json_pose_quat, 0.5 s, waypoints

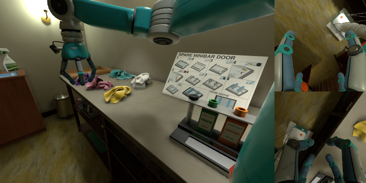R 558 -195 991, -1 0 -100, -27 -96 0, 40, tips 0 -27 123, 27 0 123, 0 26 123, -27 0 123. L 352 302 1220, -1 0 -100, 0 -100 0, 126, tips 0 73 123, 73 0 123, 0 -73 123, -73 0 123. Base. Head -46 23. Camera 146 -66 1111, 64 -66 -40, -71 -70 0
{"right": {"position": [0.558, -0.195, 0.991], "rotation": [0.001, -0.991, 0.135, 0.003], "gripper": 0.040, "thumb": [0.000, -0.027, 0.123], "index": [0.027, 0.000, 0.123], "middle": [0.000, 0.026, 0.123], "ring": [-0.027, 0.000, 0.123]}, "left": {"position": [0.352, 0.302, 1.220], "rotation": [0.000, 1.000, 0.001, -0.004], "gripper": 0.126, "thumb": [0.000, 0.073, 0.123], "index": [0.073, 0.000, 0.123], "middle": [0.000, -0.073, 0.123], "ring": [-0.073, 0.000, 0.123]}, "base": [0.000, 0.000, 0.000], "head": [-0.796, 0.404]}

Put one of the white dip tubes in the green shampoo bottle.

{"right": {"position": [0.554, -0.199, 0.993], "rotation": [0.000, -0.990, 0.138, 0.001], "middle": [0.000, 0.027, 0.123]}, "left": {"position": [0.345, 0.301, 1.222], "rotation": [0.000, 1.000, -0.001, -0.002]}, "base": [-0.101, -0.004, 0.045], "head": [-0.794, 0.403]}
